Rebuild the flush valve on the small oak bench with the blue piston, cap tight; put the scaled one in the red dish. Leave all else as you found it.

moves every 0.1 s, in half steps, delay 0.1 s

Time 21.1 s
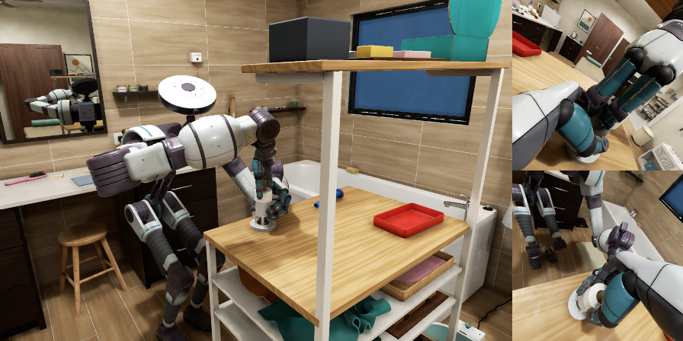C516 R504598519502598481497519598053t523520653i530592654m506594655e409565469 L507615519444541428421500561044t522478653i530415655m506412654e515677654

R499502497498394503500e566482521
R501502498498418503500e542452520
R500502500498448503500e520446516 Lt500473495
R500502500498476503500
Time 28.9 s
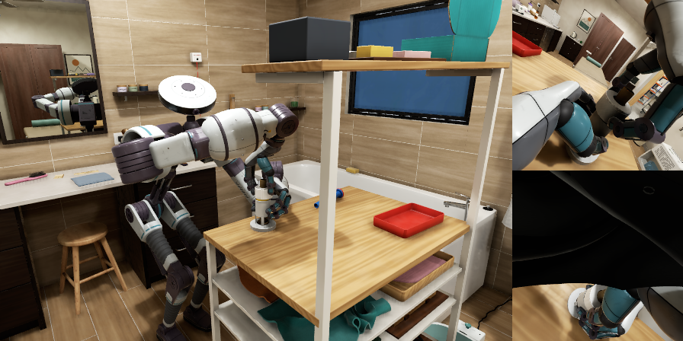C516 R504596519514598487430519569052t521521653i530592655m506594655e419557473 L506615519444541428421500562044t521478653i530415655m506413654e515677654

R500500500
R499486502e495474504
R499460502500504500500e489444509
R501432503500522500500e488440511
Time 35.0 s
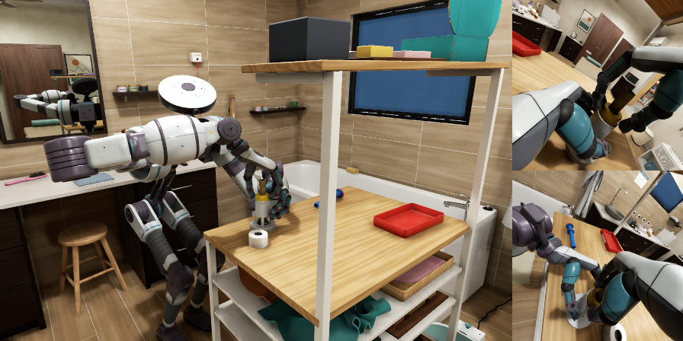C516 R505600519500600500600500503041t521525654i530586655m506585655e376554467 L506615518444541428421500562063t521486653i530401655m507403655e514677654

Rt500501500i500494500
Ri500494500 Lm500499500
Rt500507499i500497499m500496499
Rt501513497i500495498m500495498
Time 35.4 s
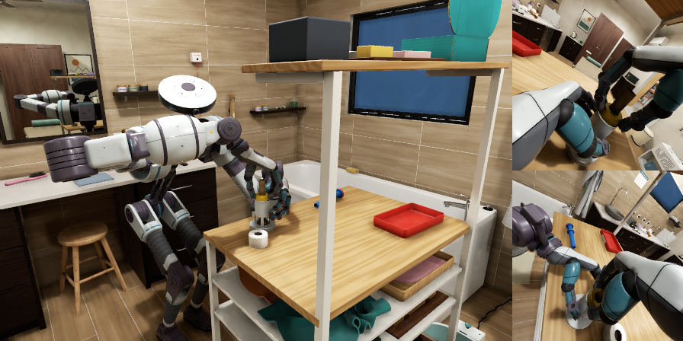C516 R505600519500600500600500503038t521525654i530581655m506585655e376554467 L506615518444541428421500562061t522483653i530401655m506402654e514677654

R500496500t501510498i500498499m500496499
R500472500t501510499i500495499m500496499
R500444500t501510498i500494498
R500420500t501511498i500493498m500495498e504468508
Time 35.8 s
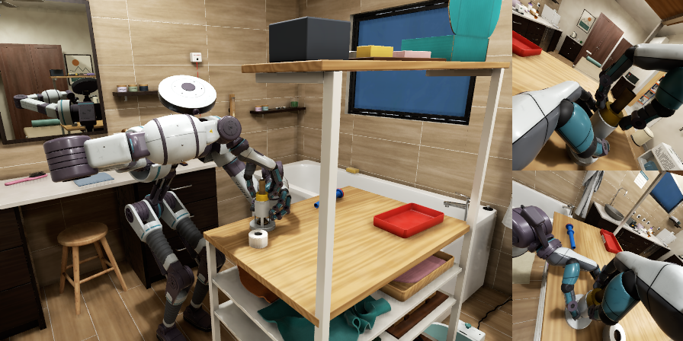C516 R505596519500600500600500503036t521528653i530583655m506584655e376552467 L506615518444541428421500562062t522483653i530401655m506401655e514677654

R500406500e505458511
R499402502
R501408498e519486504 L500498500499500502500
R510426485498500499500 L502482501493500507500
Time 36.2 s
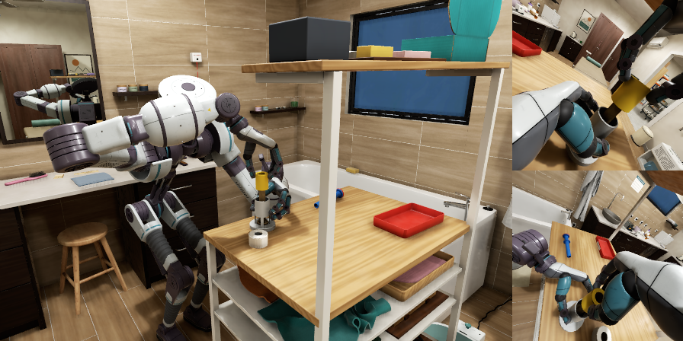C516 R505576520501600500600499504035t522528653i530582655m506584654e378545469 L506615518444541428421500562062t522483653i530401655m506401655e514677654

R521452466496500495500t500512498i499493498m500495499 L502462501484500513500
R535476442490500486500t500513498i499492498 L503446502472500522500
R544498421486500478500 L502438504466500528500
R550524413482500473500t501514497m500494498e480534491 L503446502470500523500
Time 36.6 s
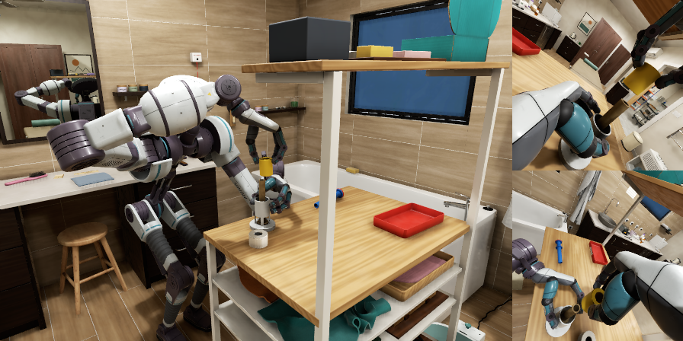C516 R511567510507600495600493504035t521528653i530582654m506584655e379548468 L507605519440523423421500562061t522483653i530401655m506401655e507681652

R548548416480500472500t501515497i500491498e477538491 L502458501480500515500
R539568432482500473500 L500476500490500508500
R528578449485500475500
R516572470490500483500
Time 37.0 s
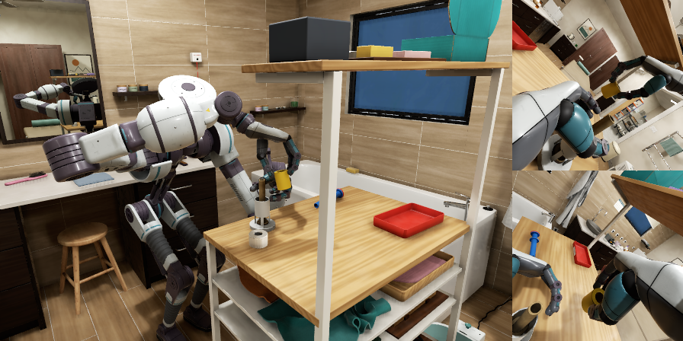C516 R521577494525595483597475506035t521528653i530582655m505584655e375557466 L507597519438508422422500562061t522483653i530401655m506401655e504683650

R506554487494500491500
R503530499
hold
hold
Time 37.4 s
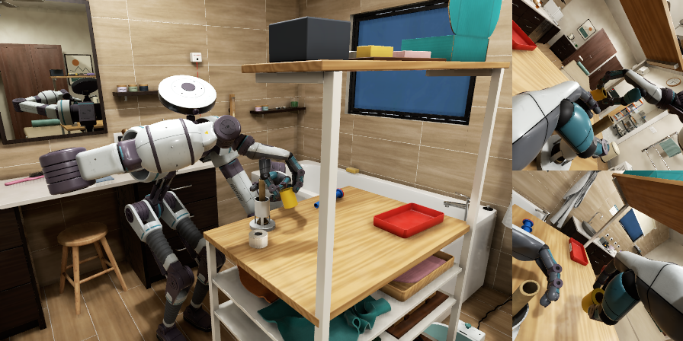C516 R523587491531593480595470507035t521528653i530582655m505584655e373562466 L507597519438507422421500562061t522483653i530401655m506401655e504683650

hold
L498500506t500498500i500502500m500502500
L498500511t500495500i500505500m500505500
R500500500 L499500509t500491500i500509500m500509500
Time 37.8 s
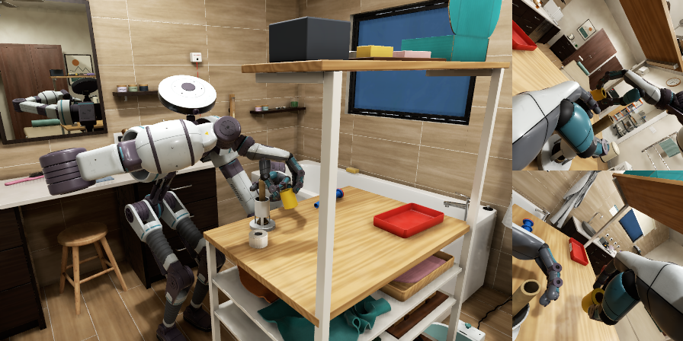C516 R523587491531593480595470507035t521528653i530582655m505584655e373562466 L506597520438507422421500562058t522481653i530403655m506403654e504683651

L499500504t500489500i500511500m500510500
Lt500489500i500511500m500511500
Lt500490500i500511500m500511500
Lt500490500i500511500m500511500
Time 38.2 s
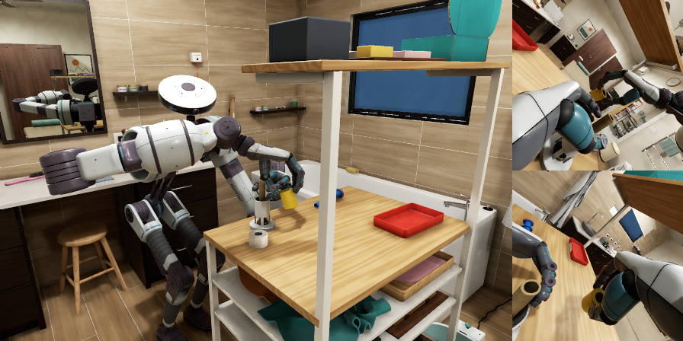C516 R523587491531593480595470507035t521528653i530582655m505584655e373562466 L506597521438507422421500562032t522469653i530416655m506416655e504683652

Lt500490500i500507500m500510500
Lt500491500i500507500m500505500
Lt500501500i500502500m500501500
Lt500493497i499508497m500503498
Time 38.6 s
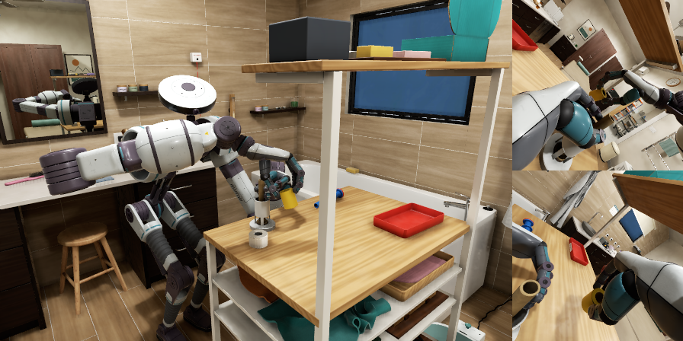C516 R523587491531593480595470507035t521528653i530582655m505584655e373562466 L506597521438507422421500562019t522462654i530423656m506423655e504683652

L500496500t501484494i499512495m500506497
L500474500t502482494
L500450500t502480494i500512496m500506498
L500428500t503479493i500514495m500507497e543466455
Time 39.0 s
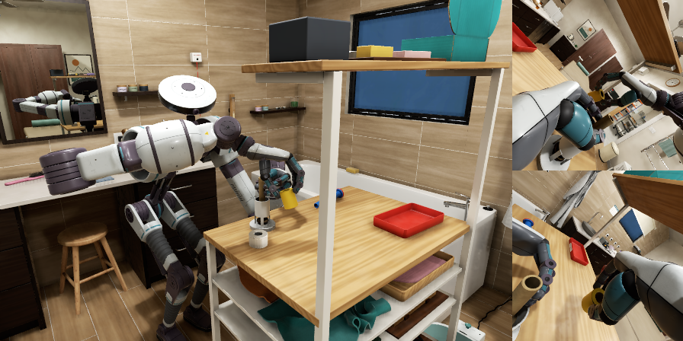C516 R523587491531593480595470507035t521528653i530582655m505584655e373562466 L507592521438507422421500562016t521461653i530425654m506424654e506681648

L500414500t503478493i500515495e562450455
L500412500m501508497e562446453
L503422499e549450454
L523442499
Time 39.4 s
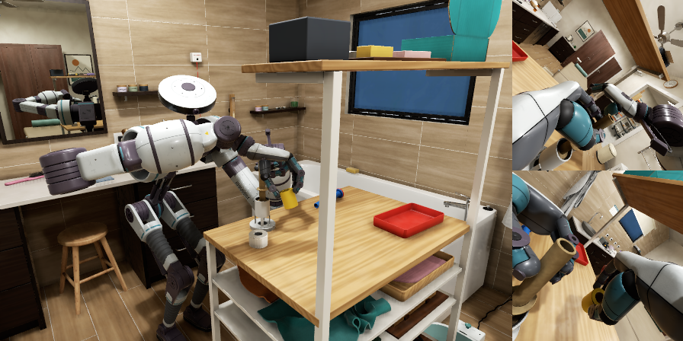C516 R523587491531593480595470507035t521528653i530582655m505584655e373562466 L507574521438507422421500562016t521461653i530425654m506424654e518671638

L548464497504500498500
L584486495510502492500
L609498493517504485500t502479493i499514495
L622506492528506478500
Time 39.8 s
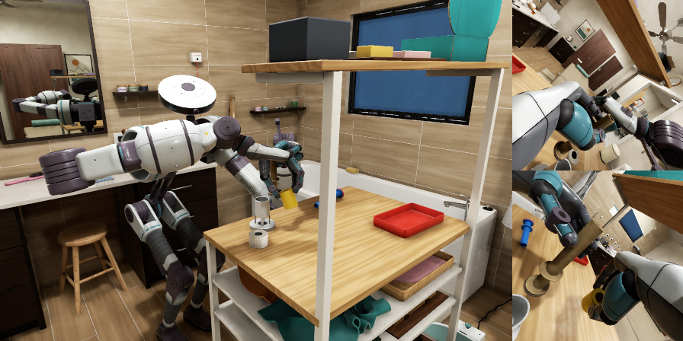C516 R523587491531593480595470507035t521528653i530582655m505584655e373562466 L523570519438516424423500563016t521461653i530425654m506424654e531660639

L623508490536508469500
L622510489541510462500
L620514488543510459500t503480494m500507497
L620518488543510459500
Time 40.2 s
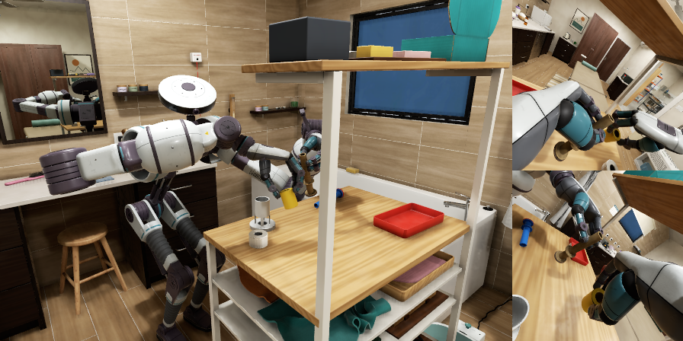C516 R523587491531593479595470507035t521528653i530582655m505584655e373562466 L549574518441551438428500569016t521461653i530425654m506424654e550636643

L618522487542510456500
L617524486541510455500
L615528485540510452500
L612532485540510452500
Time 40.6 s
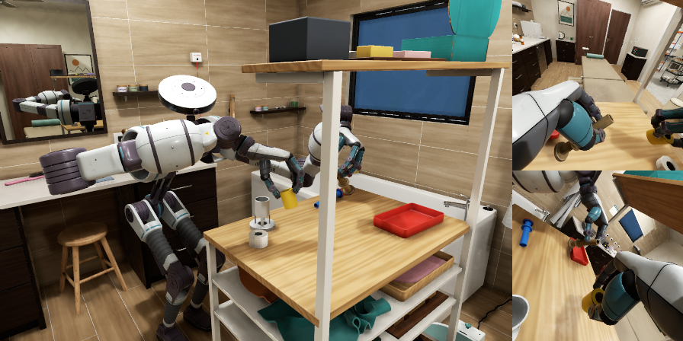C516 R523587491531593479595470507035t521528653i530582655m505584655e373562466 L575580516457583463434500575016t522461653i530425654m506424654e558613639

L610536486538510451500
L608542484537510450500
L606548483535510449500
L602556483533508452500
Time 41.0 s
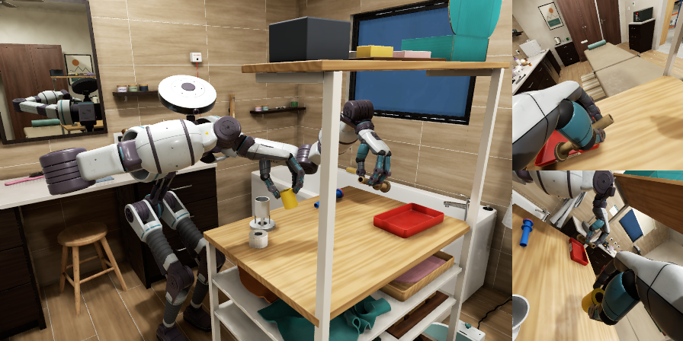C516 R523587491531593479595470507035t521528653i530582655m505584655e373562466 L599590515487599491441499581016t522461653i530425654m506424654e560597632

L598562485527508458500
L590572489519506465500
L579578491513504475500
L552574492507502486500
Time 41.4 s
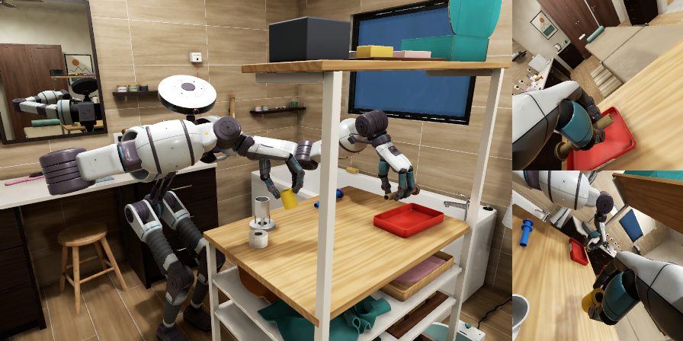C516 R523587491531593480595470507035t521528653i530582655m505584655e373562466 L620604514510599508444499583016t522461653i530425654m506424654e559594627

L525560495e499520504
Re497496501 L507534497
Rt500515497m501493498
hold
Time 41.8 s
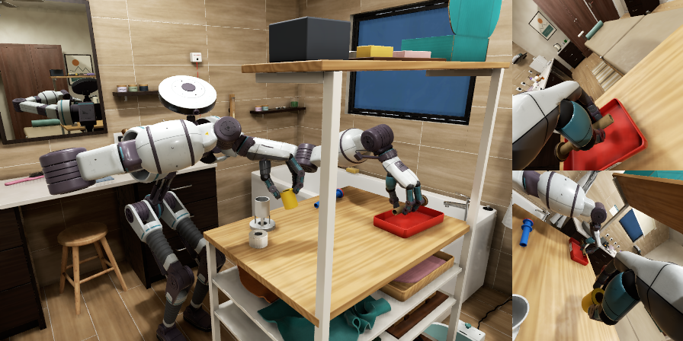C516 R523587491531593479595470507035t521528653i530582655m505584655e373561466 L623612514512599509445499583016t522461653i530425654m506424654e559597627

hold
L499502497
hold
L500508500
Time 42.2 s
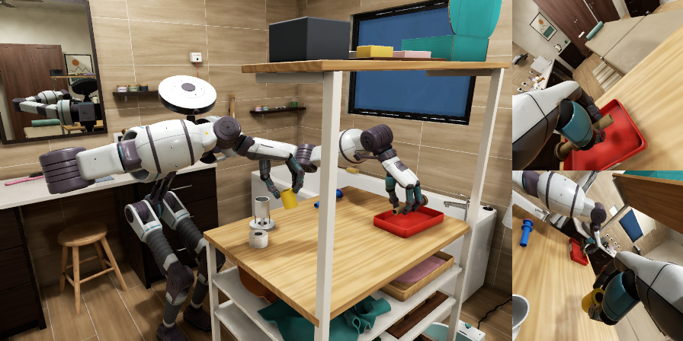C516 R523587491531593480595470507035t521528653i530582655m506584655e373561466 L623612513512599509445499583016t522461653i530425654m506424654e559597627

L500520500
L500534500
L500544500
L500546500
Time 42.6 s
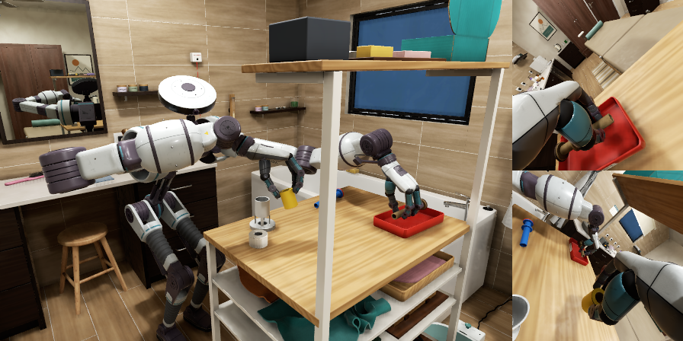C516 R523587491531593480595470507035t521528653i530582655m506584655e373561466 L623618513512599509445499583016t522461653i530425654m506424654e558600628

L500542500
L500532500
L500514500
hold
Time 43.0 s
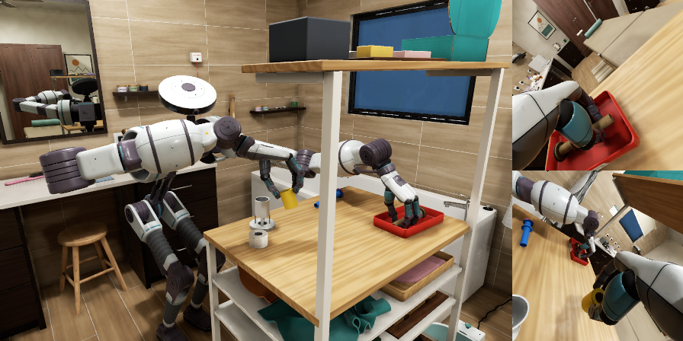C516 R523587491531593480595470507035t521528653i530582655m506584655e373561466 L623624513513599509445500583016t522461653i529425654m506425654e558604629

L500504500
hold
Lt501490497i500507498m500504498
Lt500499500i500500501m500501500
Lt500501500i500499500m500499500
hold
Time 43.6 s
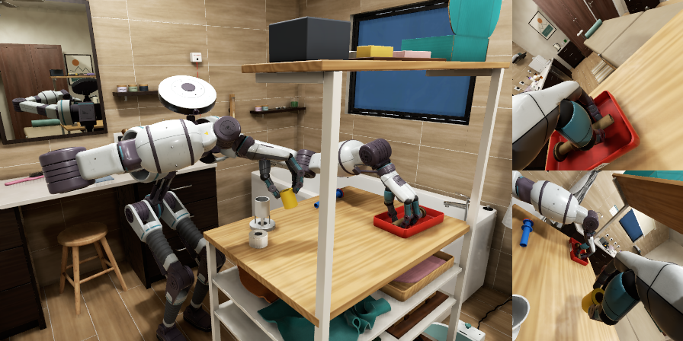C516 R522587491531593480595470507035t521528653i530582655m506584655e373561466 L623624513513599509445500583018t521463653i529425655m506424654e558604629

Lt500500499i500498500m500498500
Li500498500
L500490500t501504500i500493500m500495500
L500462500t501509500i500487500m500491500
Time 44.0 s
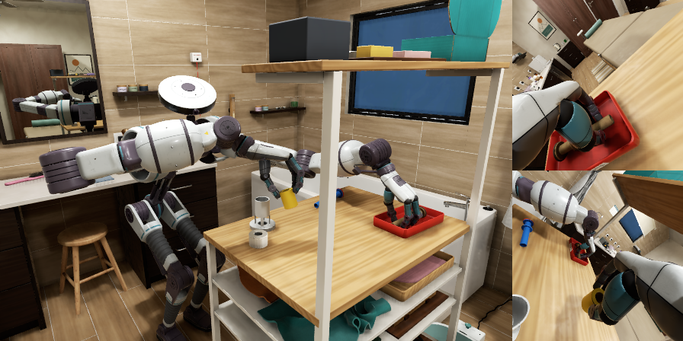C516 R522587491531593480595470507035t521528653i530582655m506584655e373561466 L623624513513599509445500583021t521464652i529424654m506422654e558604629

L489440509t500511501i500486500m500489500
L468432529t500507500i500492500e513478531
L445442552500498500500t500502500e518494559
L427452574499494502500
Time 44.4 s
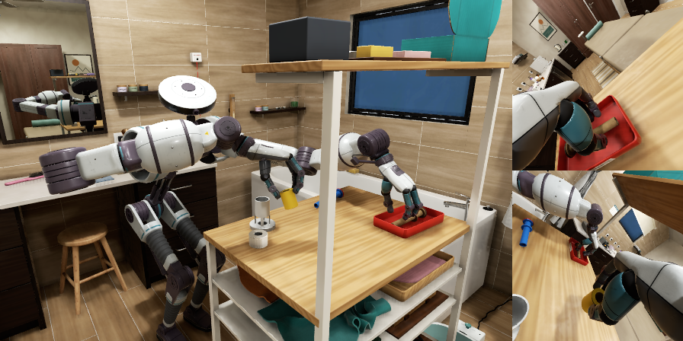C516 R523587491531593480595470507035t521528653i530582655m506584655e373561466 L619612517513599508445500583043t522474653i530410654m506411654e560600635

L415468585499492504500
L412476590499490504500
L409484590501490503500e508516583
L406490591502492504500e506512579
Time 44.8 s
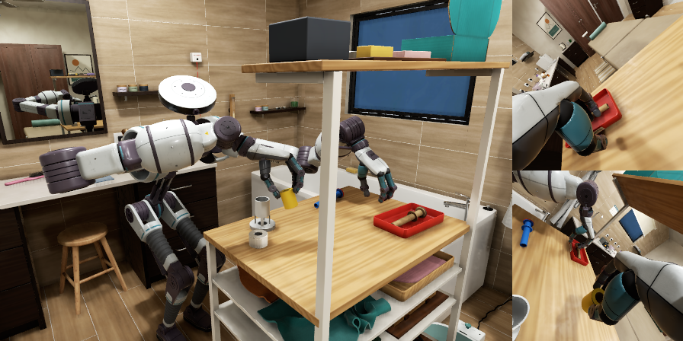C516 R523587491531593480595470507035t521528653i530582655m506584655e373561466 L601605535512599507440502580043t522473653i530410654m506411654e563605654

L406494591501492506500e502514574
L408500592501490506500e499516572
L410508588501490506500e496514570
L411518587501492506500
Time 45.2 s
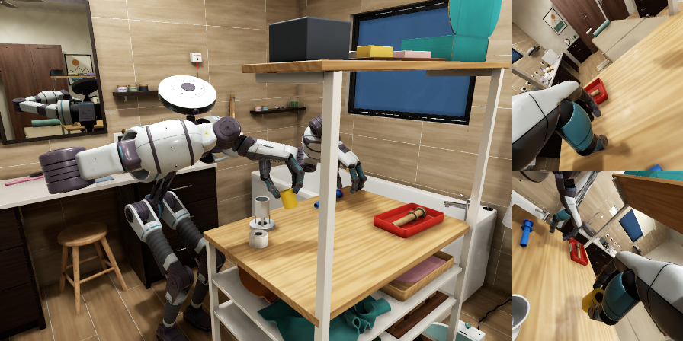C516 R523587491531593480595470507035t521528653i530582655m506584655e373561466 L580604554511599507435502576043t522473653i530410654m506411654e563609671

L426528573
L450536551
L473532525503498502500
hold
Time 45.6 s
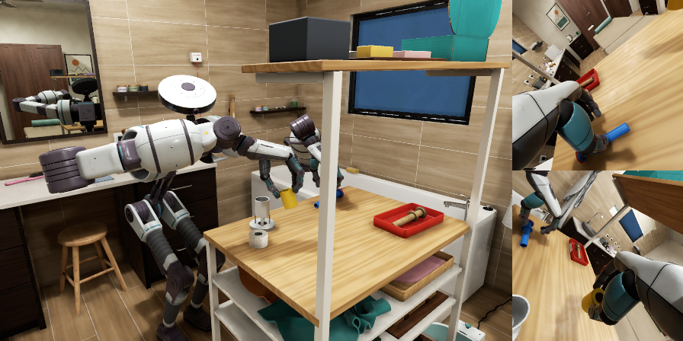C516 R522587491531593480595470507035t521528653i530582655m506584655e373561466 L567610567510599507433501574043t522473653i530410654m506411654e560613682

hold
L500500500
hold
hold
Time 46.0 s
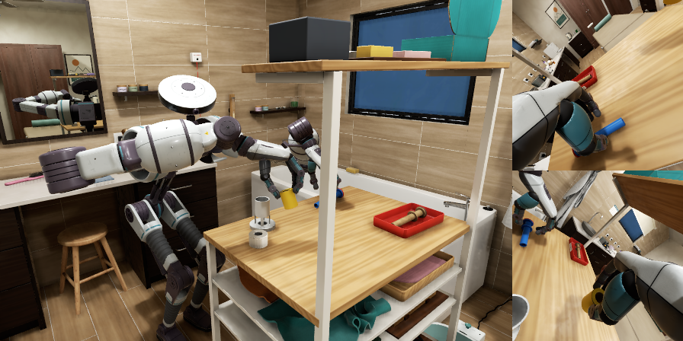C516 R523587491531593480595470507035t521528653i530582655m506584655e373561466 L566611568509599508432500573043t522473653i530410654m506411654e560613681

L500522493
L501546484
L500558486
Rt502515497 L500554493
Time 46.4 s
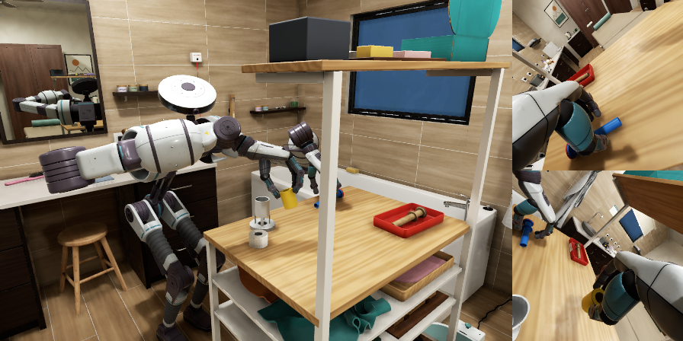C516 R523587491531593480595470507035t521528653i530582655m506584655e373561466 L566619565509599508432500573043t522473653i530410654m506411654e559617681

L499544497e494514513
L500534500
L500520500
hold
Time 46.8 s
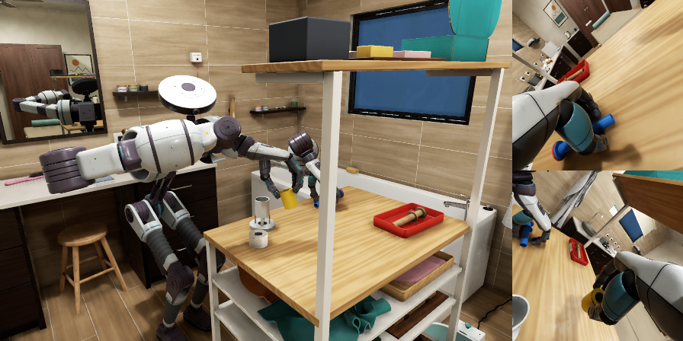C516 R522587491531593480595470507035t522528653i530582655m506584655e373561466 L566625565510599508432501573043t522473653i529410654m506411654e558619684

Li501500501
hold
Lt500499501m500502500
L499506502t500495500i500503500m500505500
L499502502t500492500i500506500m500508500
R501500498 L500500500t500489500i500510500m500510500
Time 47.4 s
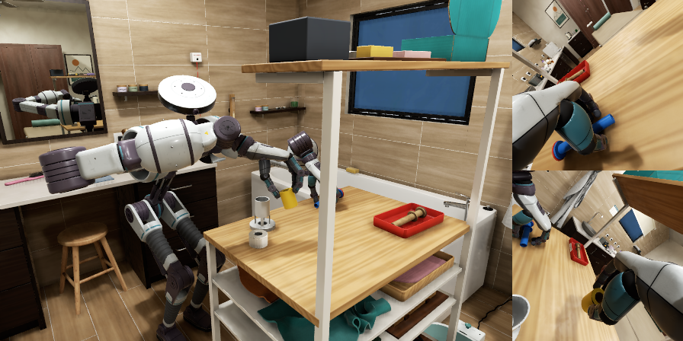C516 R522587491531593480595470507035t522528653i530582655m506584655e373561466 L566625565510599507432501573039t522471653i530411655m506414654e558619684

Lt500489500i500512500m500511500
Lt500491500i500512500m500505500
Lt500501500i500506500
L500502500t500497499i500503499m500502499
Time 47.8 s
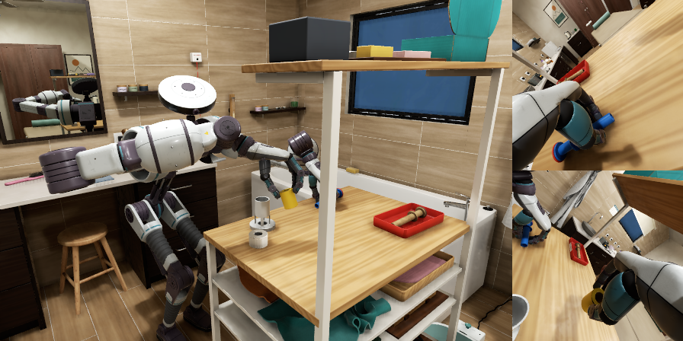C516 R523587491531593480595470507035t522528653i530582655m506584655e373561466 L566625565509599508432500573019t522462654i530422655m506423655e558619683

Lt501487496i500508497m500506498
Lt502477493i500512495m500508497
Lt502475492i500514495m500509497
Rt500515497i499491497 Lt502476492i500515495
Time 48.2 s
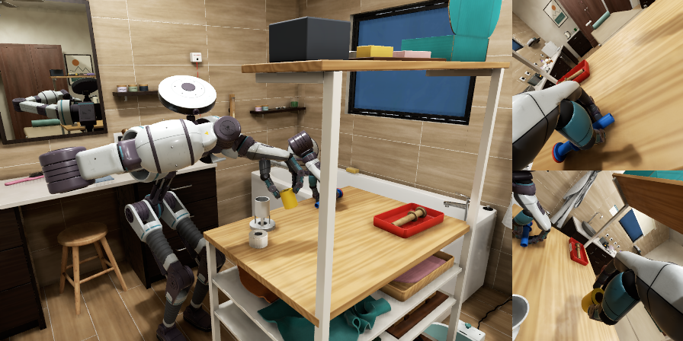C516 R523587491531593480595470507035t522528653i530582655m506584655e373561466 L566625565509599508432500573016t522461653i530424654m506424654e558619683

L500496500
L500476500
L498450499499498502500t502478492
L492418494497498505500
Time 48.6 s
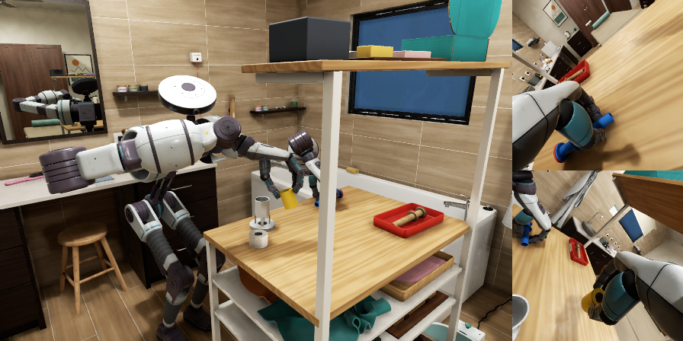C516 R523587491531593480595470507035t522528653i529582654m506583655e373561466 L566622565509599508432500573016t522460653i530424654m505424655e559617682

L485396487493500510500
L475386480481498521500t502479493i499514495m501509496e513468460
L465392473466496535500e505488472
L459404472457494545500
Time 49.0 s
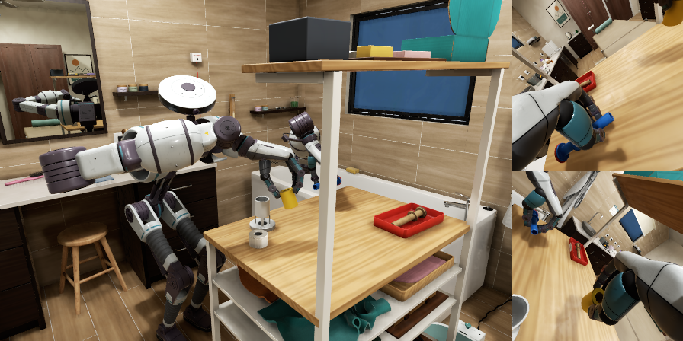C516 R522587491531593480595470507035t522528653i529582654m506583655e373561466 L561600561497600497431500572016t522460653i530424654m506424655e562612674

L454418468453494550500
L447430461450492551500
L440438456448492551500
L435446453446494550500
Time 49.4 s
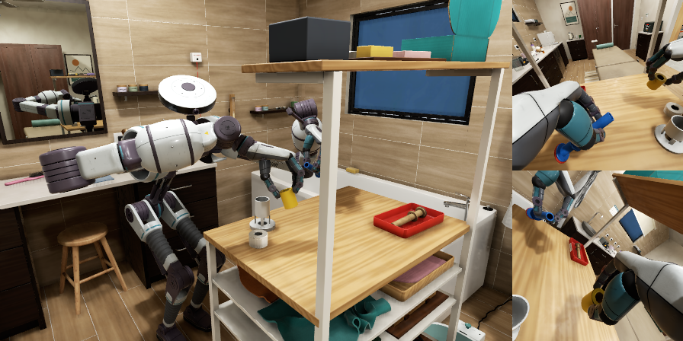C516 R523587491531593480595470507035t522528653i529582654m506583655e373561466 L549582552465586463427500569016t522460653i529424654m506424655e559622669

L430454450446494550500
L425462446446494550500
L422470444444494549500
L415478439445494547500
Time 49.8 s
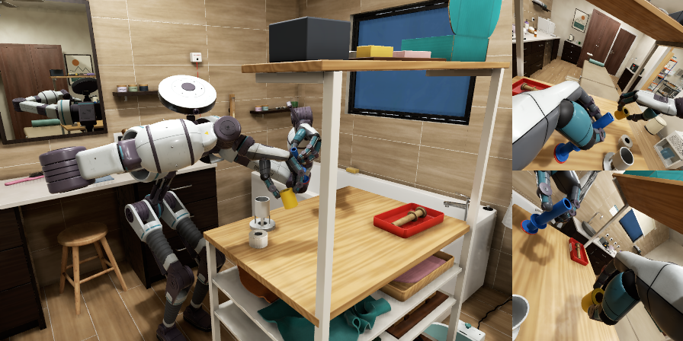C516 R523587491531593480595470507035t522528653i529582654m506583655e373561466 L533571540443548434425500566016t522460653i529424654m506424655e548643659

L409482435448494544500
L404490431460494533500
L407502434474496521500
L430518450486498510500
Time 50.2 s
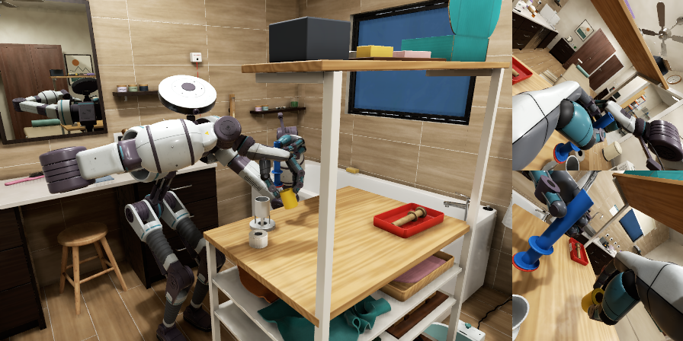C516 R523587491531593480595470507035t522528653i529582654m506584655e373561466 L515566525438509422422500563016t522460653i529424654m506424655e528663641

L458530469
L482524488
L495508497499500502500
Rt499515497i500491498m501493497 L500502500
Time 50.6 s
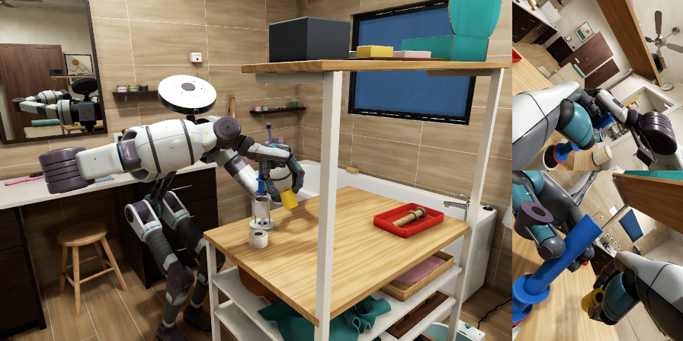C516 R523587491531593480595470507035t522528653i529582654m506583655e373561466 L507570519438504422422501562016t522460653i529424654m506424655e521668638

hold
hold
hold
L499508504501500496500
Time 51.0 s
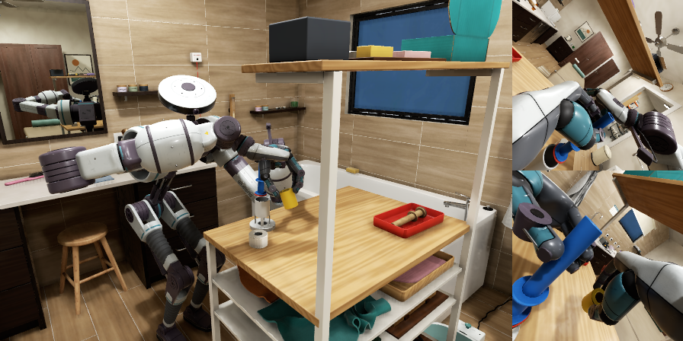C516 R523587491531593480595470507035t521528653i530582654m507584654e373561466 L507570519438503422422500562016t522460653i529424654m506424655e521668638

L498518506500500490500
L499522504
L499520502
L497518501
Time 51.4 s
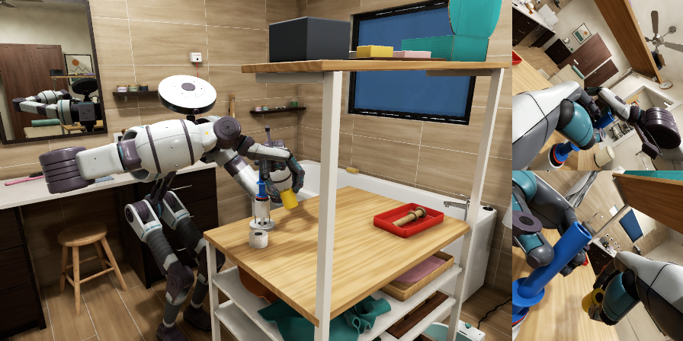C516 R523587491531593480595470507035t521528653i530582654m507584654e373561466 L507574520438506422422504562016t522460653i529424654m506424655e521670642

L498516499
L500510500
hold
hold
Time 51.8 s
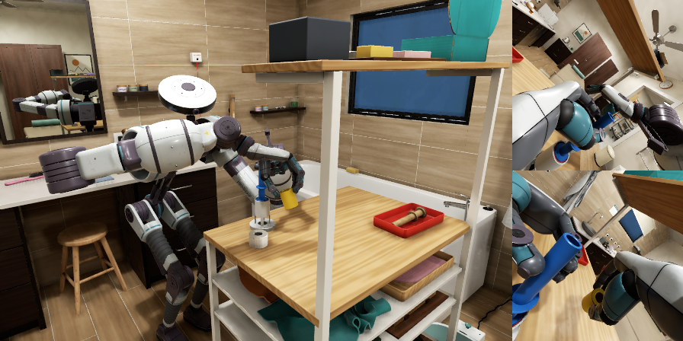C516 R523587491531593480595470507035t521528653i530582654m507584654e373561466 L506577520438506422422504562016t522460653i529424654m506424655e519672644

hold
Rt501515497i499492498 L500522500
L500548500
L500566500
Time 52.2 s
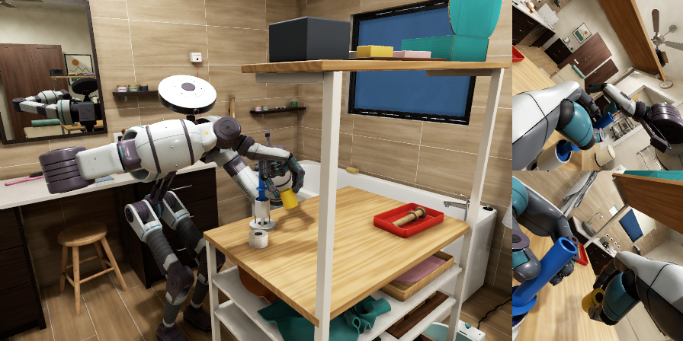C516 R523587491531593480595470507035t521528653i529582654m507584654e373561466 L506581520438506422422504562016t522460653i529424654m506424655e517674647

L500570500
L500562500
L500548500
L500534500
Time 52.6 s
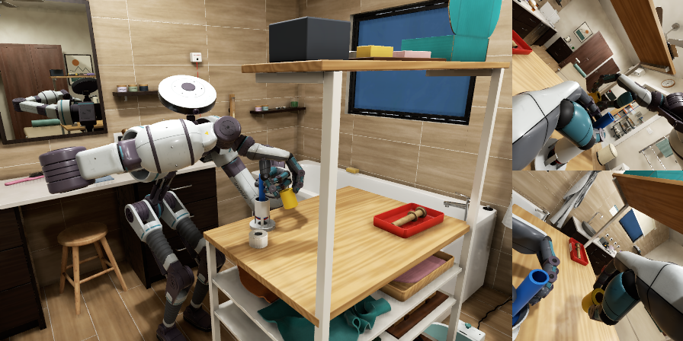C516 R523587491531593480595470507035t521528653i529582654m507584654e373561466 L506594520438506422422504562016t522460653i529424654m506424655e510680655

L500526500
L500512500
L500504500
hold
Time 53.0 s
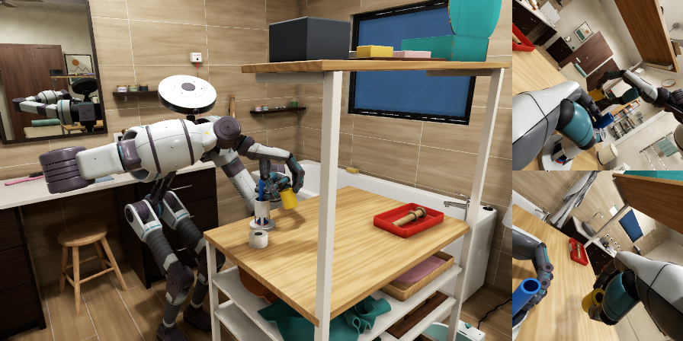C516 R522587491531593480595470507035t521528653i529582654m507584654e373561466 L506597520438506422422504562016t522460653i529424654m506424655e509681657

hold
R499472502501500503500 Lt500489497i500507498m500505498
R498442506504500505500 Lt499500500i500501500m500501500
R491416520510500517500 Lt500501500i500499500m500499500
R480408540516500526500e535436512
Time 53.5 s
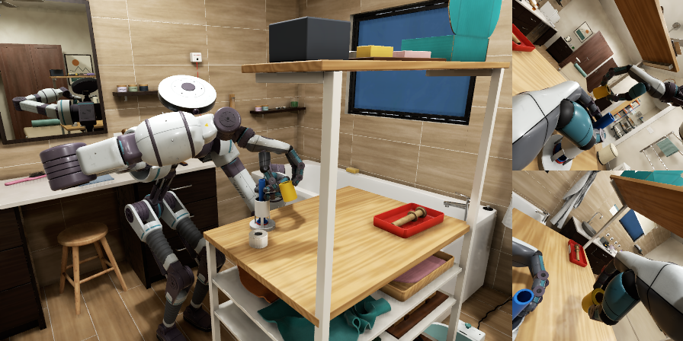C516 R521576493526595483597475506035t521528653i529582654m507584654e376556466 L506598520438506422422504562019t522462653i530423655m506423655e509681657

R464418563520500531500t502515497m500493498e531434514 L502502501t500500499i500499500m500499500
R450444582520500531500e527448514 Li500499500m500499500
R444480592518500527500e515464510 Lt500504500i500495500m500494500
R446512589514500522500e501480506 Lt499510500i500491499m500490499
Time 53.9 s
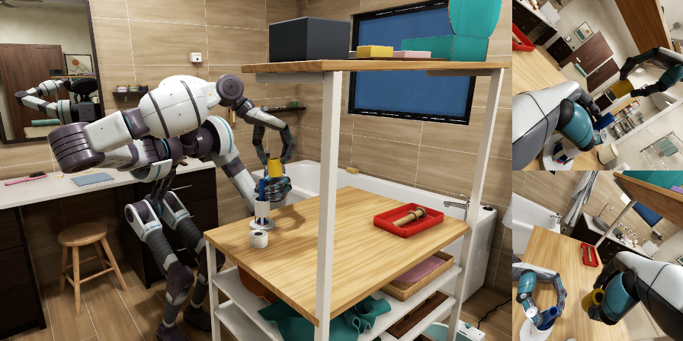C516 R511565509506600497600494504035t522528653i529582654m506584654e380545469 L506598520438506422422504562022t523463652i530421655m506421655e509681658

R460532565508500513500 Lt499513501i500489500m500488500
R476538539 Lt499513500i500489500m500489500
R489526516 Lt500511500i500489500m500489500
R495510504 Lt500510500i500489500m500490500
